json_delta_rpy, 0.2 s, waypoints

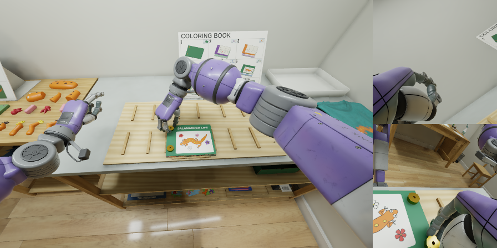R 519 37 44, 0 0 -100, -66 75 0, 16, tips 15 30 124, 23 60 125, 6 62 125, -10 43 56. L 552 294 114, 75 -8 -66, -66 7 -75, 0, tips 33 -78 95, 29 -110 121, 5 -40 64, -10 -38 59. Base. Head -3 49. Camera 178 -4 458, 65 -4 -76, -6 -100 0

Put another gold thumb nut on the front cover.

{"right": {"position": {"x": -0.1, "y": 0.0, "z": -2.0}, "rotation": {"roll": -0.1, "pitch": 0.5, "yaw": -27.0}, "grip": 0.02, "thumb": {"thumb_x": 1.0, "thumb_y": 13.5, "thumb_z": -3.8}, "index": {"index_x": -1.0, "index_y": -6.0, "index_z": -1.7}, "middle": {"middle_x": -0.3, "middle_y": -6.9, "middle_z": -2.8}, "ring": {"ring_x": 0.0, "ring_y": 0.1, "ring_z": 0.0}}, "left": {"position": {"x": 0.5, "y": -0.2, "z": -0.3}, "thumb": {"thumb_x": -0.1, "thumb_y": 0.0, "thumb_z": 0.0}, "index": {"index_x": 0.1, "index_y": 0.3, "index_z": 0.0}, "middle": {"middle_x": 0.0, "middle_y": 0.5, "middle_z": 0.2}, "ring": {"ring_x": 0.0, "ring_y": 0.0, "ring_z": -0.1}}, "head": {"pan": -0.1, "tilt": 0.0}}
